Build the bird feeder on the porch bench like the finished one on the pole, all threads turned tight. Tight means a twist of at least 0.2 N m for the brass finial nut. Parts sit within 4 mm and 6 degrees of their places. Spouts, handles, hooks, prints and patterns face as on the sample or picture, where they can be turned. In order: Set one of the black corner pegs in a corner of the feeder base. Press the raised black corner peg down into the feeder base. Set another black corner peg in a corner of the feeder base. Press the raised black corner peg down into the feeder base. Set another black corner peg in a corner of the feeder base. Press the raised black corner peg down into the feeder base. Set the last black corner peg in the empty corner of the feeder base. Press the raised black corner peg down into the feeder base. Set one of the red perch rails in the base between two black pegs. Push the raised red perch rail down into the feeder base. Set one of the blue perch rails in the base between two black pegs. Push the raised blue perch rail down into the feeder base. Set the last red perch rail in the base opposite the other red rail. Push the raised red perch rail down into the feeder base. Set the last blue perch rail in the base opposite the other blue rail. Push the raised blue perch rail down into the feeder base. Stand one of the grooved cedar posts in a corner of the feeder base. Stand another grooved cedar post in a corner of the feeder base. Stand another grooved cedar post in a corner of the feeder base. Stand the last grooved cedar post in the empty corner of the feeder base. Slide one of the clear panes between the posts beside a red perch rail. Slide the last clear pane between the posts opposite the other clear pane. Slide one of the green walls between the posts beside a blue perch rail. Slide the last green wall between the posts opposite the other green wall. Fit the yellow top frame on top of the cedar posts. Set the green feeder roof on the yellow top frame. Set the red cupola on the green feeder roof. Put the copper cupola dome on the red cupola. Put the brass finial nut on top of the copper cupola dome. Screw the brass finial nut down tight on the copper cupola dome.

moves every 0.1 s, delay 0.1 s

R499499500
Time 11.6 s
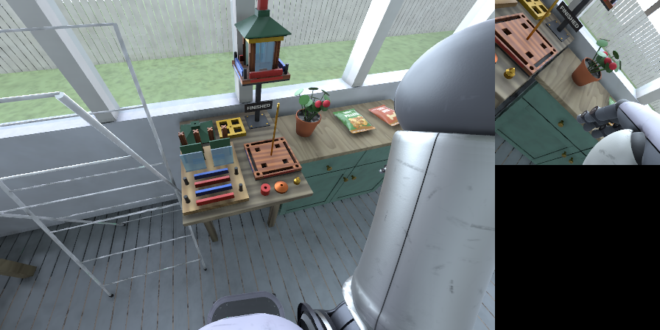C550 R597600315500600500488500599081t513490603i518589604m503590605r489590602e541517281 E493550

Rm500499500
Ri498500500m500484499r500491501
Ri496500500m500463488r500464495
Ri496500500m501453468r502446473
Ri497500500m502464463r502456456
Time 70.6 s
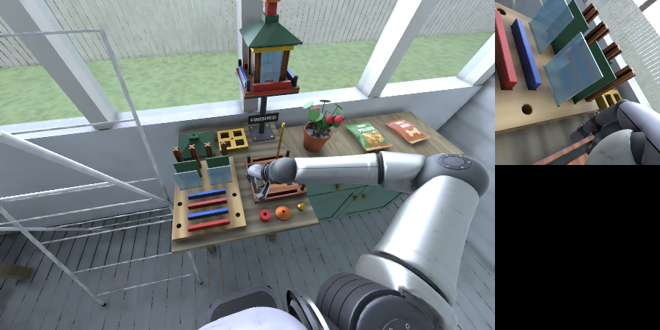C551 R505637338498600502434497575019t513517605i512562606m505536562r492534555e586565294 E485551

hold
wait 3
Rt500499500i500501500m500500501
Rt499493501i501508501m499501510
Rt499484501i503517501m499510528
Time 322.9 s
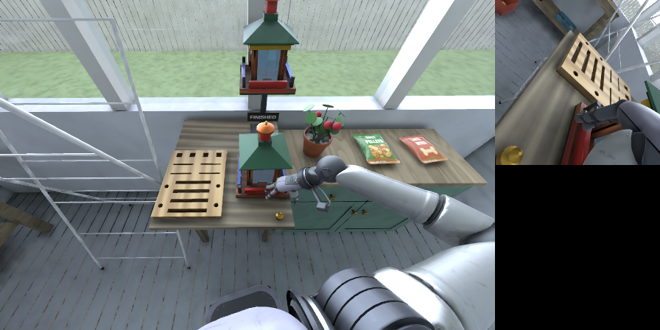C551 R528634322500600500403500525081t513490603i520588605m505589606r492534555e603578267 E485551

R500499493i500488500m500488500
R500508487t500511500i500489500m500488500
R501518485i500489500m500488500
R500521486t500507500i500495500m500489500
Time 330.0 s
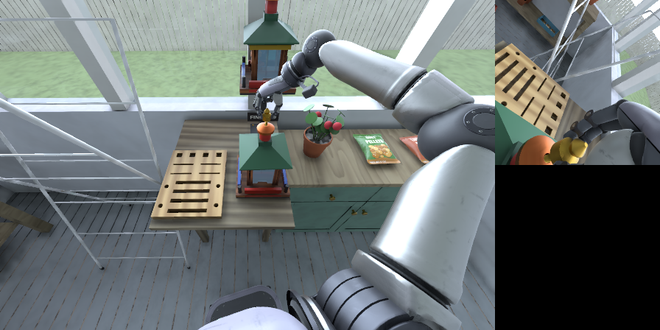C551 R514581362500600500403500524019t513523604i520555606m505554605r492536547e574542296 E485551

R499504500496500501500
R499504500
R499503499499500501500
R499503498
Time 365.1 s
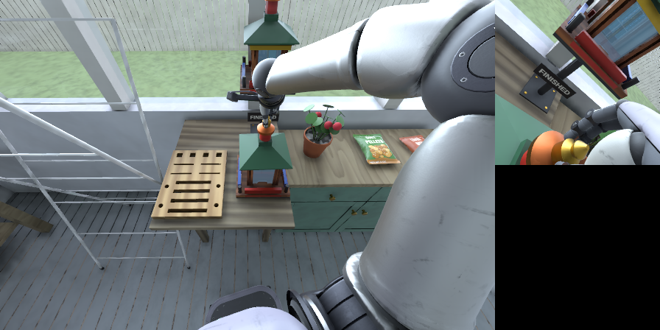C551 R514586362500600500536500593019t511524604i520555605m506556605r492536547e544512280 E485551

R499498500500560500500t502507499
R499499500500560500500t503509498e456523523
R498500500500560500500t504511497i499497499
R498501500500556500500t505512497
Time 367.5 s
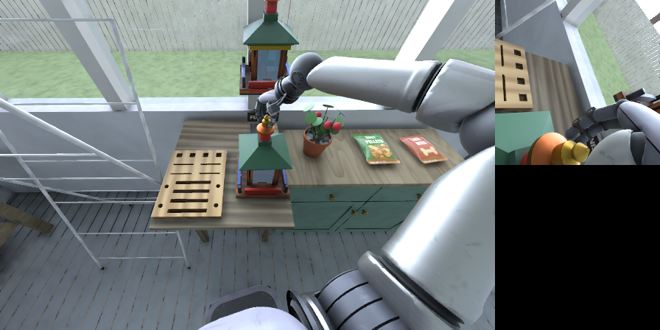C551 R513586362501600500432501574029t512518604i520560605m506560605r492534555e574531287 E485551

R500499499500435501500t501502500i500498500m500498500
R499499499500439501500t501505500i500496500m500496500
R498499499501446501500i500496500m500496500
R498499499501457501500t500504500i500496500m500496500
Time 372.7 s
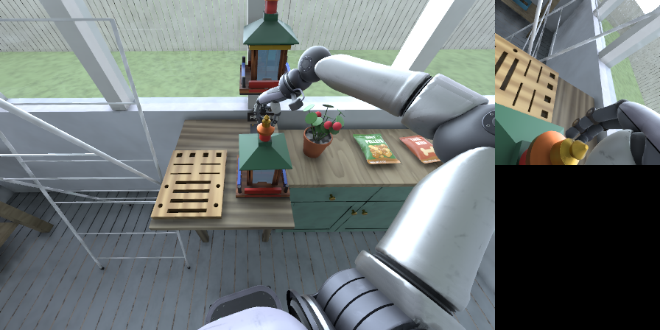C551 R514586362501600499409501541029t512518604i520560605m505560605r492534555e576540292 E485551

R499499499501468501500
R499499499500480500500
hold
hold
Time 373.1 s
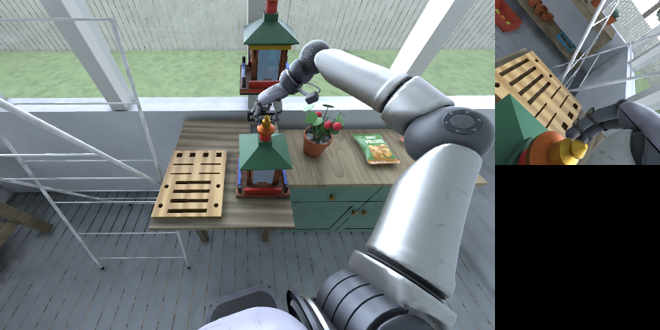C551 R514586362500600500400500506029t512518604i520560605m505560605r492534555e572545298 E485551

hold
Rt501502500i500497500m500498500
Rt501505500i500495500m500495500
R499500499501501500500i500495500
R499500499501506500500t500504500i500495500m500495500
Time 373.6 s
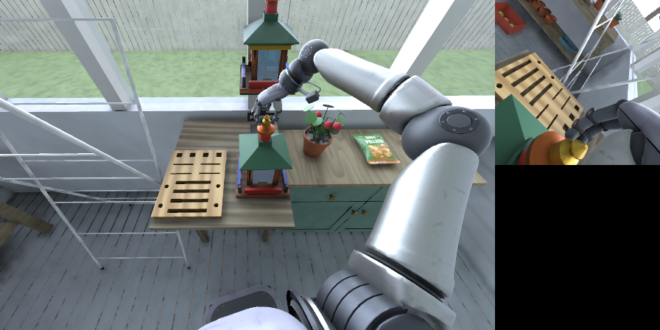C551 R514586362500600500400500505025t513520604i520558605m505558605r492534555e572545299 E485551

R500499498501514500500t500499500i500495500m500495500
R499499498500519500500i500499500m500495500e512498490
R500499498500522500500t501510498i499495499m500496499
R500499499500523500500t503523492i498490496m499491495r500500498
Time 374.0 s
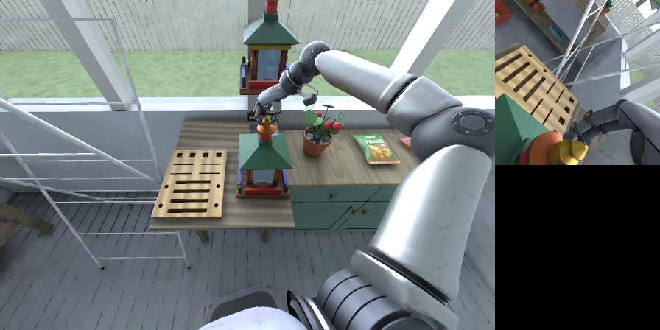C551 R514586362500600501402500518021t512520605i520554606m505553606r492534555e574544297 E485551

R500499499500523500500t504531488i498486495m499488493
R499499499500522500500t504523492i498489496m499489495r500500497
R499499499500522500500t506525490i498487495m500488494
R499499499501523500500t508528488i497486494m500486493r500500498
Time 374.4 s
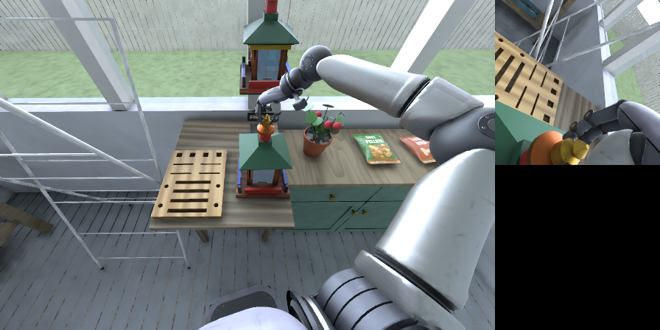C551 R514586362500600500410500544017t509524604i520553605m505553605r492534553e577542293 E485551

R499499499501523500500t509531486i497485494m499485492r500500498
R499498499500523500500r500500498
R499498500500523500500r500500498
R499499500500523500500r500500498e491481492
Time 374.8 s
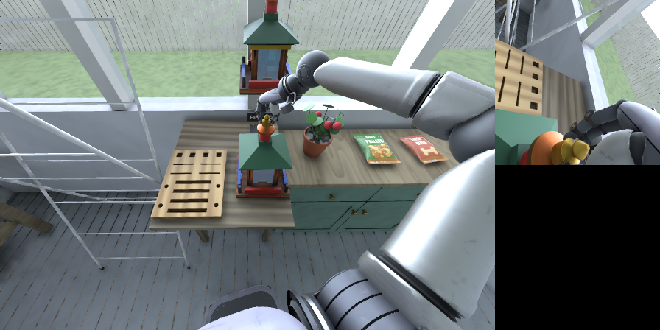C551 R514586362500600501426500567016t509524604i519553605m504553605r492534551e577536289 E485551

R499499500500523500500
R499499500500523500500t511531486r500501498
R499499500500523500500
R499499499500523500500
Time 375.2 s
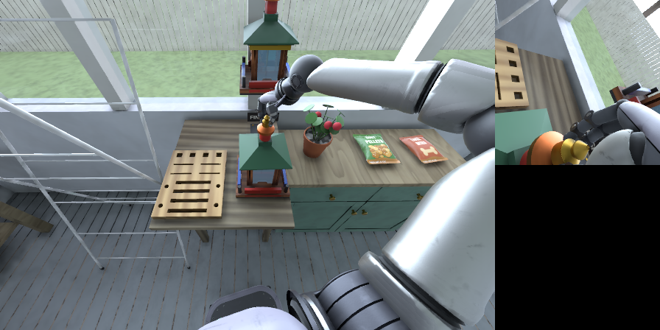C551 R514587362500600500447500585016t508524604i519553605m503552604r492534549e573529286 E485551

R499499499500523500500
R499498499500523500500t512531486i498484494m502486494r500501499e474479492
R499498500500523500500
R499499499500524500500
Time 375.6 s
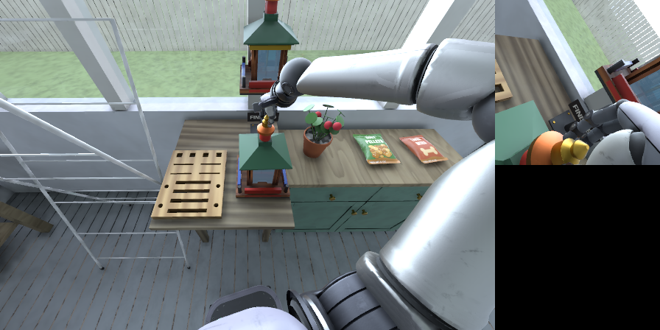C551 R514586362500600500472500596016t507525604i520553605m503553604r492535547e565521283 E485551

R498499499500524500500t514531486m499485493
R498499499500523500500
R498499499500523500500t516531485i495484493m499485492e471490497
R498499500500523500500
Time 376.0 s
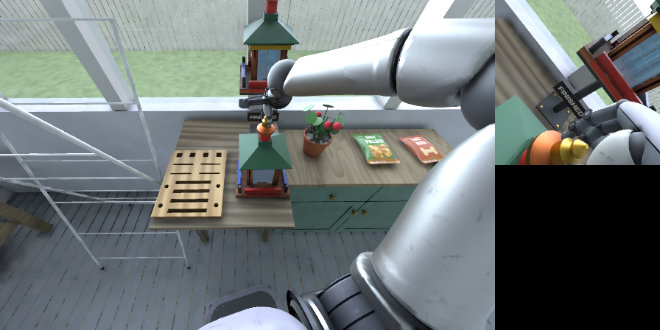C551 R514586362500600500500500600014t506526603i522553605m503551605r492536547e554515280 E485551

R498498500500523500500
R498498500500517500500t517530485i496481492m502488494
Rm501492496
R496499500500497500500m501498500
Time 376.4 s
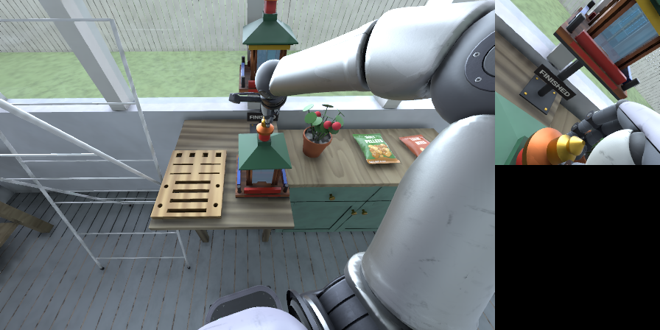C551 R515586362500600500526500597010t509527603i518554605m504544601r492536547e544512280 E485551

R496499500500495500500
hold
R493499502t511525488i501482493m500497498
hold
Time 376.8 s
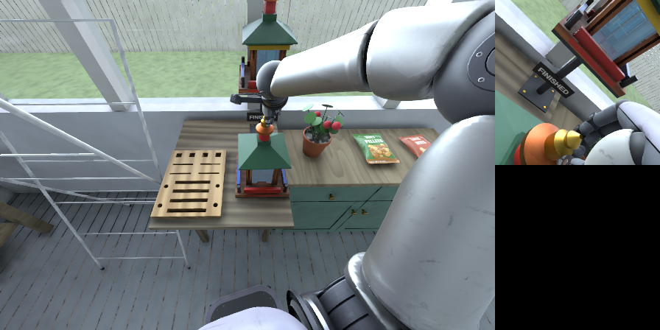C551 R516587362501600500524499597005t513530602i516553605m505542601r492536547e545512280 E485551

Rt509523489
hold
R497500501500500500500
hold
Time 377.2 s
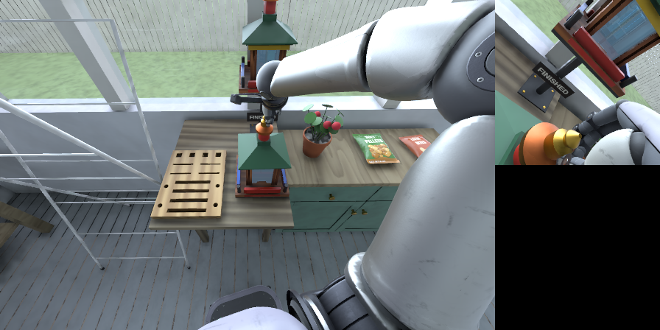C551 R516587362501600500525499597003t513530602i517553605m505540599r492536547e544512280 E485551

Rt508525488i500479492m500496499
R494500502i499479492
Ri498478491
Rt501517491i494484494m499496499
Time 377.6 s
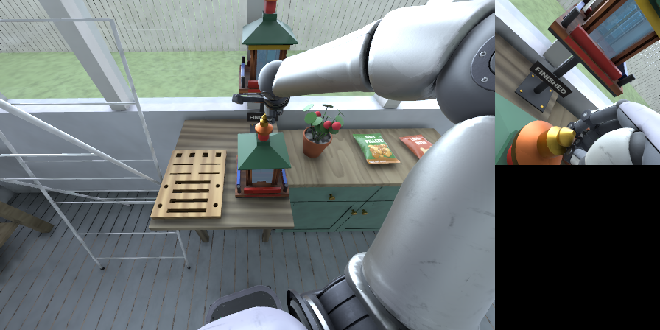C551 R517587362501600501526499597000t517544598i523547604m505538599r492536547e545512278 E485551

hold
Rt502513493i497484494m500498501
Rt502510493i497486494m500500501
Rt500498500i500495498m500508505r500499503
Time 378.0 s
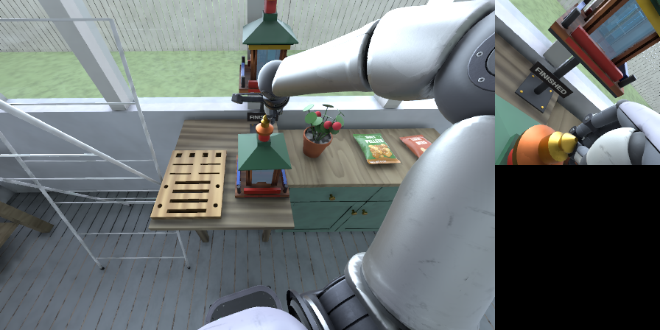C551 R517587362501600501526499597000t513546598i517548605m504534598r492536547e545512279 E485551

Rt499480504i504507500m501520507r500499504
Rt500471505i503514501m501527508r500497506
Rt499467506m500526508r500498506
Rt499463507r500500505
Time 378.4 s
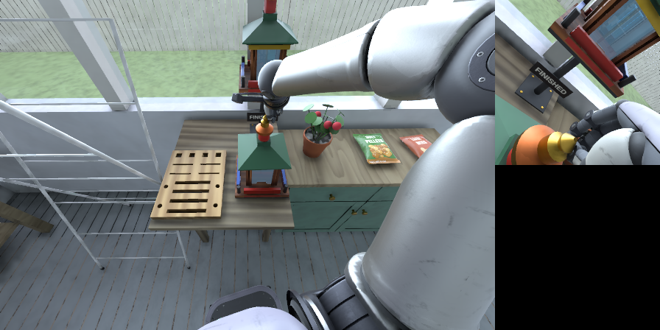C551 R517586362501600501525499597000t512541597i520557606m505549602r492534552e545512279 E485551

Rt503467505i500503500r500501503
Rt502490502
Rt500504500
Rt500510500
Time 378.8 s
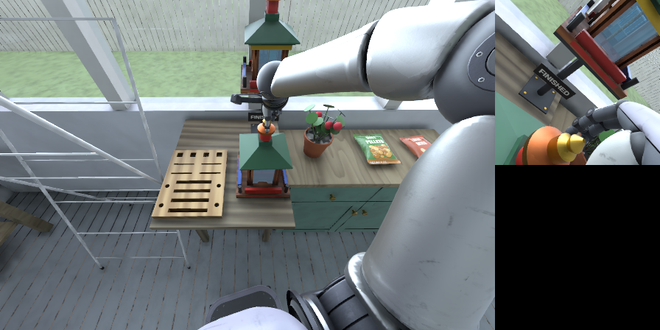C551 R516587362501600501525499597042t513507604i521562606m504561605r492534556e546512279 E485551

Rt500509500i499499499m501500500
hold
hold
hold
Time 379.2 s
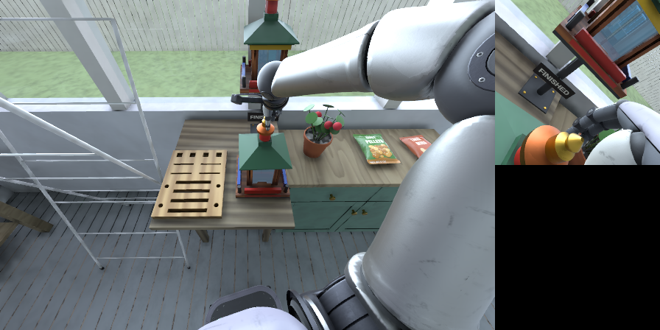C551 R516587362501600500525499597032t513517604i520561605m505561605r492534556e546512279 E485551

R495498500
R490497501500499501500t500506499i500497500m500497499r500500499
R488496502t500501500i500499500m500499500r499500500
R490497501t500507499i500496500m500496500r500500499
Rt500498500i500501500m500501500r500499500
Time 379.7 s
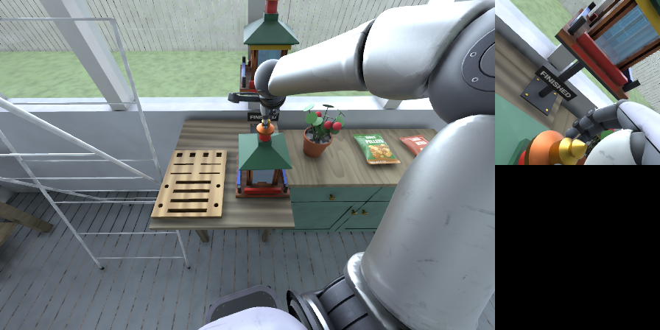C551 R514586362500600500524500597027t513520604i520559605m505560605r492534555e545512280 E485551

Rm500501500
hold
hold
Rr500501500
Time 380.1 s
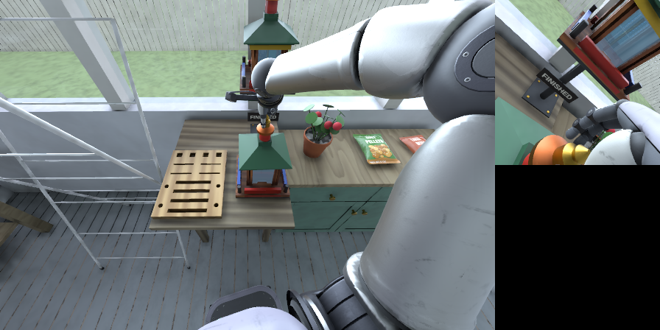C551 R513586363500600500524500597029t513518604i520560605m505560605r492534555e544513280 E485551

hold
R501500499499500500500
R502500498
R502500498
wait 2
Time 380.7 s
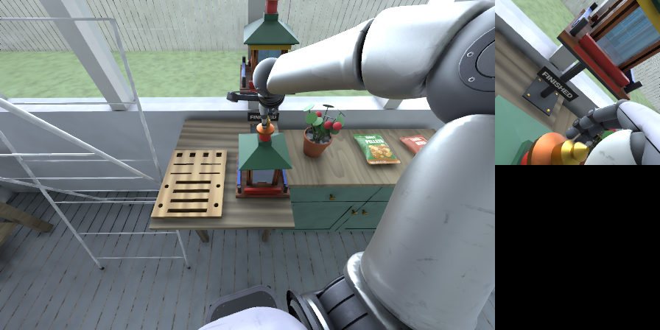C551 R514586362500600499524501597029t513518604i520560605m505560605r492534555e545513280 E485551

hold
Rt500504500i500496500m500496500
R499500500501500499500
R499500500501502499500i500496500m500496500
R499500499500506499500t500503500i500496500m500496500
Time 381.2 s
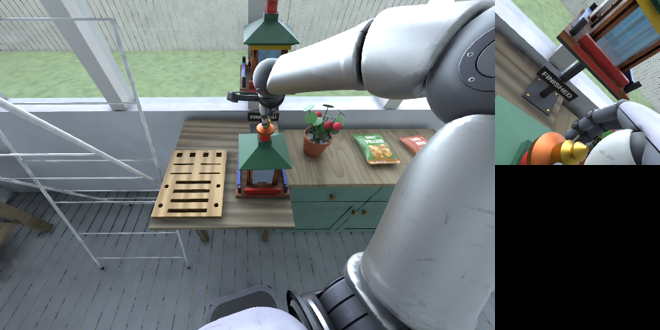C551 R514586362500600500524500597024t513521604i520557605m505557605r492534555e545513280 E485551

R499499499500509500500t500498500i500496500m500496500
R499499499500511500500i500496500m500501500
R499499499500511500500t500505499i500498499m500498499
R499499499500511500500t501517496i499493498m500493497r500500498
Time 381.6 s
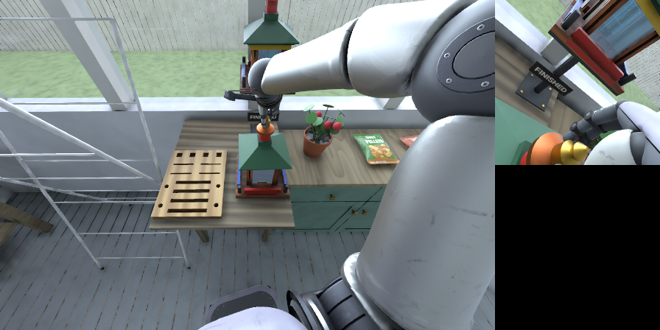C551 R514586362500600500534500594023t513520604i520554605m505556605r492534555e541512280 E485551

R499499499500511500500t502521494i499491497m500490496
R499499499501511500500r500500497
R499499499500511500500t503520494i498490497m499490497
R499499500500511500500r500500498e491502503
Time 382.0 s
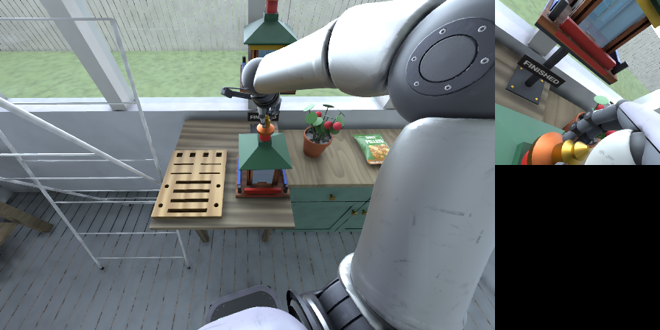C551 R514586362500600500547500588018t511523604i520553605m506554605r492534553e537512280 E485551

R500499500500512500500t504519494i498491497m499490496r500500498
R500499499500512500500t505521493i499490496m500489495r500500498
R500499498500511499500t503519494i499492497m500490496r500500498
R500499498500511499500t504522492i499491497m499489495r500500498
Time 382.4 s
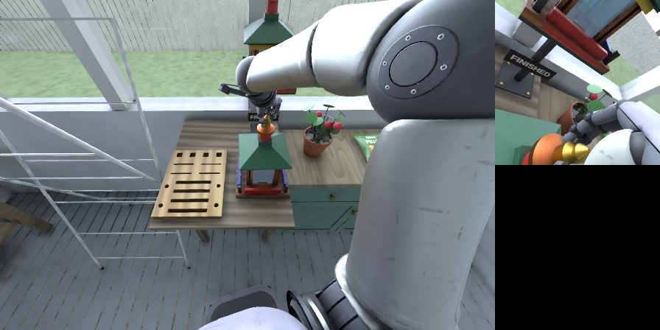C551 R514586362500600500559500581017t512523604i520551604m506554605r492534550e534513281 E485551

R500499498500511500500t504524490i498490496m499487494r500501498
R501499498500512500500t505527489i498489496m499485493r500501498
R501499498500512500500
R501499498500512500500r500501499
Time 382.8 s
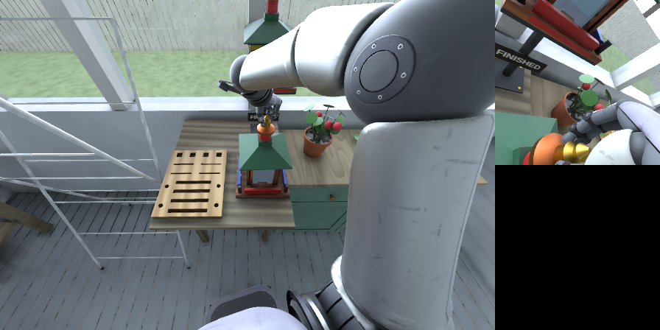C551 R514586362500600500569500572016t511524604i520551604m506555605r492535548e530514282 E485551

R501499498500511500500
R501499498500511500500e495504505
R501499497500512500500
R501499497500512500500t509526489
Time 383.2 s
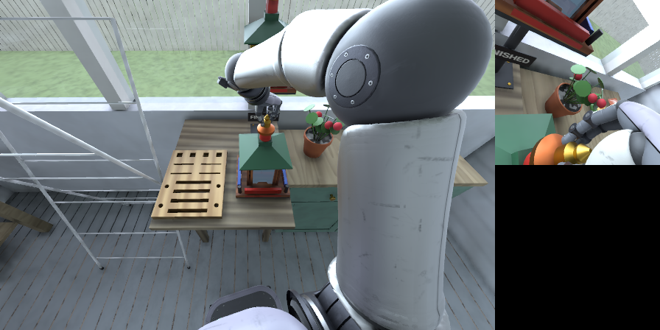C551 R514586363500600500578500562015t509524604i520550604m506555605r492536547e527515283 E485551

R501499497500512500500
R501499497500512500500
R502499497500512500500
R502499497500512500500t511526489i498492497m498483492
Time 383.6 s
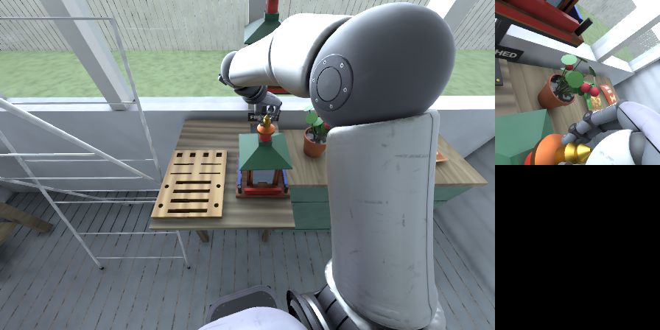C551 R514586362500600500586500551015t509525603i520549604m506556605r492536547e524516284 E485551

R502499496500512500500
R501499496500512500500
R501499496500510500500
hold
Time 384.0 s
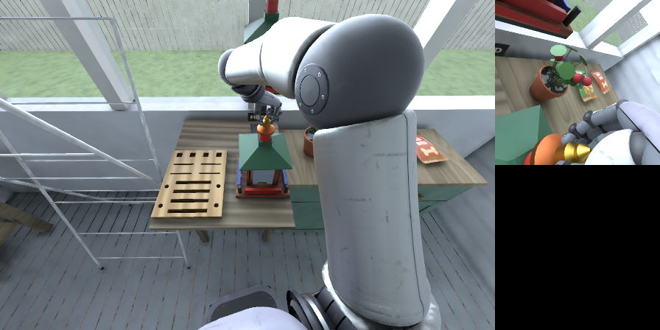C551 R514586362500600500592500539015t511525604i520550604m505556605r492536547e522518286 E485551

R500498498500499500500
hold
hold
hold
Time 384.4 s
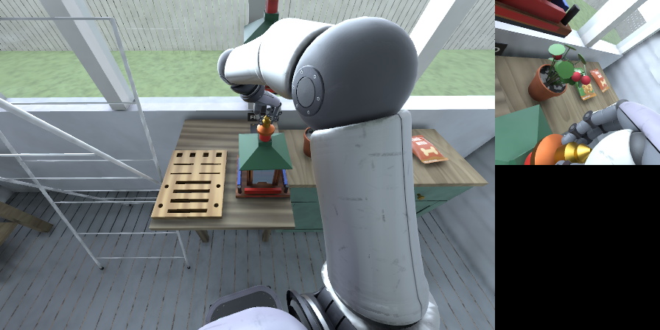C551 R513586363500600500592500539015t511525604i520550604m504556605r492536547e521519286 E485551

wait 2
Rt507519494i498494498m500487495
Rt502506499i500498500m500496499
Rt500499500i500501500m500501500
R500499497t500498500i500502500m500502500
Rt500497500i500503500m500503500
Rt500496500i500505500m500504500
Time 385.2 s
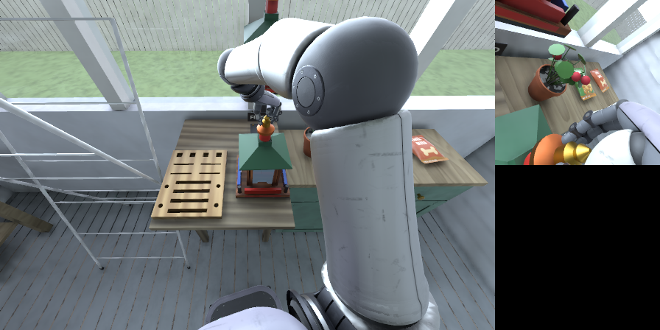C551 R514586363500600500592500539020t511522604i520552605m505558606r492536547e521519286 E485551

Rt501496500i500507500m500504500r500499504
Ri499508500m500501499r500498505
Rt502499500i500505500r500498506
Rr500499504
